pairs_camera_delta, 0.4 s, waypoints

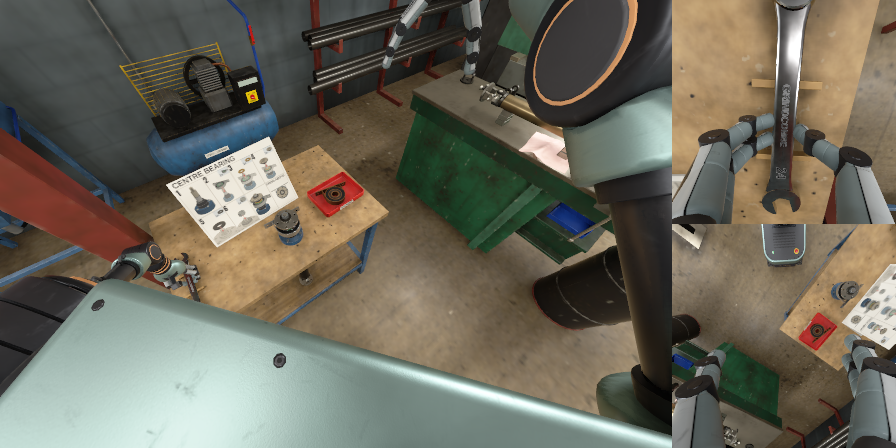R 169 -298 410, 0 54 84, -97 -20 13, 126, tips 0 -75 146, 12 74 147, -12 74 147. L -561 216 855, 2 53 85, -82 50 -29, 19, tips 0 18 144, 12 -18 146, -12 -18 146. Base. Camera 857, 0 -54 -84

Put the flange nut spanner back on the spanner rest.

R: position x=+0 y=+0 z=+0 | L: position x=+0 y=-2 z=-3 grip=-15 thumb thumb_x=+0 thumb_y=-28 thumb_z=-14 index index_x=+0 index_y=+22 index_z=-9 middle middle_x=+0 middle_y=+23 middle_z=-10 | base forward=+0 left=+0 turn_left=+0.0
